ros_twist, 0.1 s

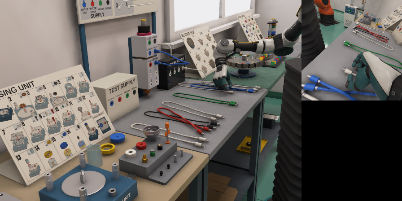R 339 -349 19, -36 21 -91, 51 86 0, 15, tips 17 25 107, 18 66 108, 7 44 74, -10 40 66, -21 39 60. Base. Camera 659 1238 548, 5 -94 -34, -100 -4 -4

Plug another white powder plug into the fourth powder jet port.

twist: {linear: {x: -0.009, y: -0.002, z: -0.026}, angular: {x: 0.00, y: 0.00, z: 0.00}}
gripper: {position: 0.012}
thumb: {thumb_x: -0.001, thumb_y: 0.020, thumb_z: -0.004}
index: {index_x: 0.000, index_y: 0.000, index_z: 0.000}
middle: {middle_x: 0.000, middle_y: 0.000, middle_z: 0.000}
ring: {ring_x: 0.000, ring_y: 0.000, ring_z: 0.000}
little: {little_x: 0.000, little_y: 0.000, little_z: 0.000}
cmd_vel: {linear: {x: 0.000, y: 0.000}, angular: {z: 0.00}}
